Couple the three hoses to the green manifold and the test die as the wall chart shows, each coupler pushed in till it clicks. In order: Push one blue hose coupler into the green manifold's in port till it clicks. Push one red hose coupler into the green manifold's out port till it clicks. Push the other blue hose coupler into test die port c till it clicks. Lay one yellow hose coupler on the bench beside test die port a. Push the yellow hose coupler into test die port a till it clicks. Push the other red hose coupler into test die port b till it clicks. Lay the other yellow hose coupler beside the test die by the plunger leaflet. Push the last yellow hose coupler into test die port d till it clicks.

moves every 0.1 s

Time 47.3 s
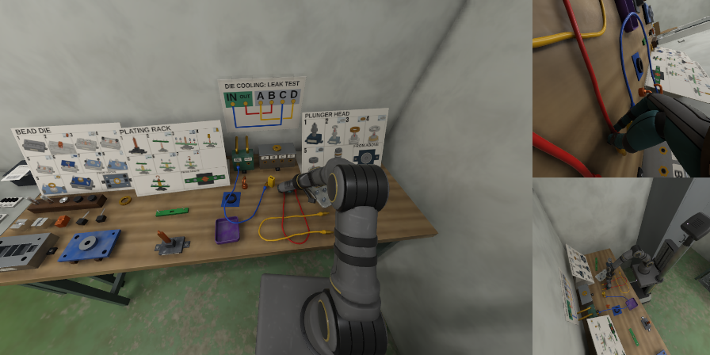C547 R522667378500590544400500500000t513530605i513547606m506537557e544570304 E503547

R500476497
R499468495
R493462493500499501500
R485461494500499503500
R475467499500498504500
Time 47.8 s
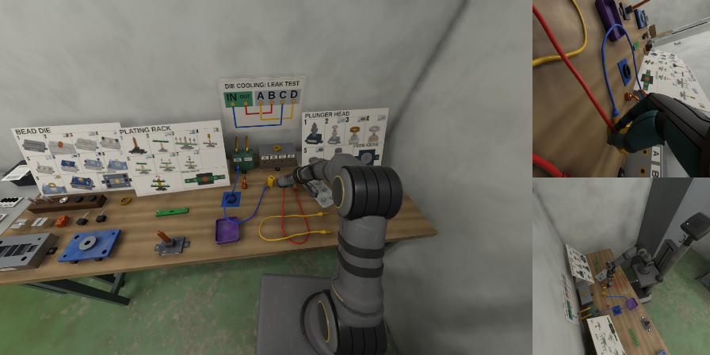C547 R520654376498590544400499499000t513530605i514547606m506537557e543564296 E503547

R467477507499497505500
R462489520499497505500
R458497531499496505500
R455501538500496506500e484526531
R455502539500496506500t501507498
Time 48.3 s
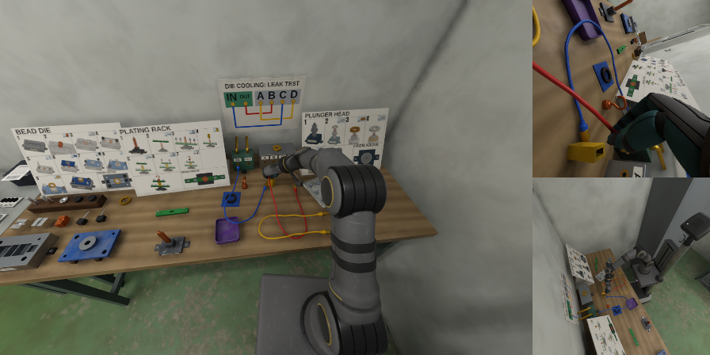C547 R503648385490590542401491494000t512530605i514547606m506537557e539568302 E503547

R458505535500497506500i501493498
R462509528501498505500t501508498i501492498m500500499
R468514520501498505500t501509497i501491497
R473517513501498504500t501510497m500500498
R480517507500499503500i502491497m500500498
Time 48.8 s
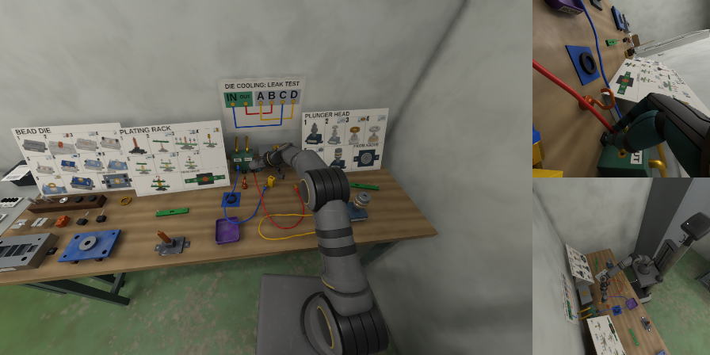C547 R486653396481589542402484490000t512530605i514546606m506537556e533581312 E503547

R485514503500499502500
R492508501
R497504500501500501500t501508498i501493498
Rt500507498i500495498m500500501
Rm500500502
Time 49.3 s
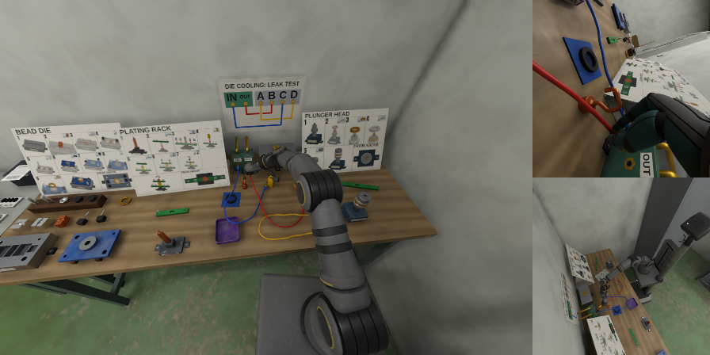C547 R482657397480589542402482489000t513529605i514546606m506537554e532585314 E503547

Ri500494498
R501499501m500500502
R502498503499502500500
R502498505499504500500
R502497507499505500500
